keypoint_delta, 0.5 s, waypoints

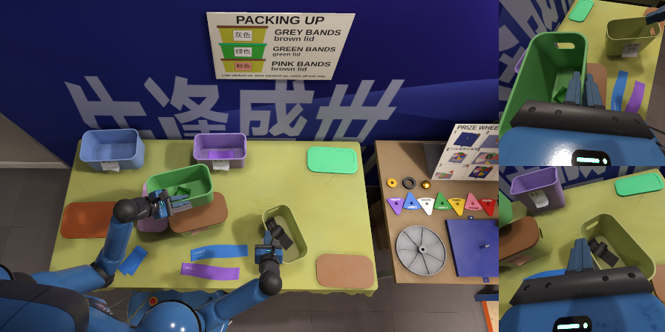R 68 1253 232, 0 62 79, 100 0 -1, 0. L -236 1168 345, 68 64 35, 25 24 -94, 11. Base. Camera 2247, 0 93 38, 100 0 0

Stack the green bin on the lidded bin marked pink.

R500500500496500500505500500 L517509476498501507500503498 B500500500
